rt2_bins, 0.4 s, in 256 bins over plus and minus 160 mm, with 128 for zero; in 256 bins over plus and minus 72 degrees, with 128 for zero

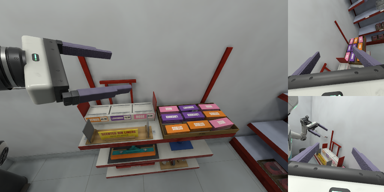R 296 -340 492, 57 82 -7, 82 -57 4, 128. L 417 77 459, 62 -73 -29, -77 -49 -41, 128. Base. Head -1 38. Camera 153 -2 572, 79 -1 -61, -1 -100 0

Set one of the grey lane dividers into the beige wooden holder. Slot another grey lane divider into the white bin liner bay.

0 128 128 128 128 128 128 0 128 129 128 128 128 128 0 160 129 138 128 128
